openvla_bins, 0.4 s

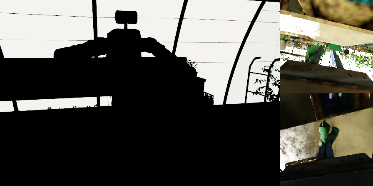R -83 -119 1314, -1 97 22, 98 -4 22, 2. L -43 -5 1521, 15 66 -74, 98 -4 17, 32. Base. Camera 1282, 1 -97 -23

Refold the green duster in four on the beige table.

127 128 128 128 128 128 1 97 116 94 75 130 119 74 128 128 128
